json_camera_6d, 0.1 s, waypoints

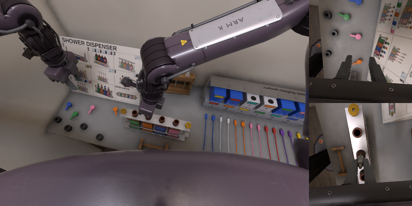R -24 31 540, -12 44 89, 30 -84 45, 12. L -326 -83 563, 0 48 88, 21 -86 47, 35. Base. Camera 680, 0 -48 -88
{"right": {"position": [-0.024, 0.031, 0.540], "rotation": [-0.948, -0.316, 0.033, 0.296, -0.841, 0.453], "gripper": 0.012}, "left": {"position": [-0.326, -0.083, 0.563], "rotation": [-0.979, -0.181, 0.098, 0.205, -0.859, 0.469], "gripper": 0.035}, "base": [0.000, 0.000, 0.000]}

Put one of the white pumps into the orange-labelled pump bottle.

{"right": {"position": [-0.025, 0.044, 0.565], "rotation": [-0.944, -0.327, 0.036, 0.307, -0.833, 0.460], "gripper": 0.009}, "left": {"position": [-0.327, -0.083, 0.563], "rotation": [-0.979, -0.179, 0.102, 0.206, -0.860, 0.467], "gripper": 0.035}, "base": [0.000, 0.000, 0.000]}
